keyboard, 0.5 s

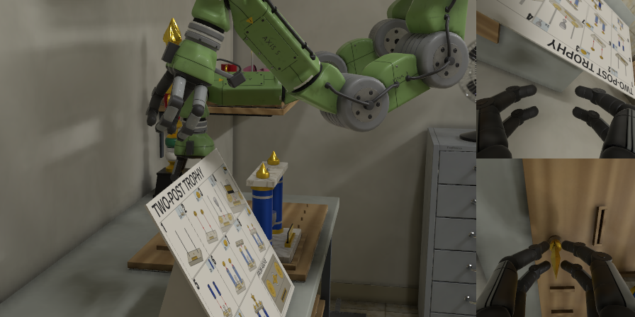R -102 427 1731, 0 100 0, 98 0 -20, 17, tips 19 -16 146, 18 17 147, -18 16 147, -18 -17 147. L -116 187 1164, -38 92 -12, 31 1 -95, 54, tips 18 35 134, 18 -35 134, -18 -34 134, -18 35 134. Base. Camera 1270, 0 19 98, 100 0 0

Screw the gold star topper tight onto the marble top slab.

R> x17 thumb 0 8 0 index 0 -7 0 middle 0 -8 0 ring 0 7 0
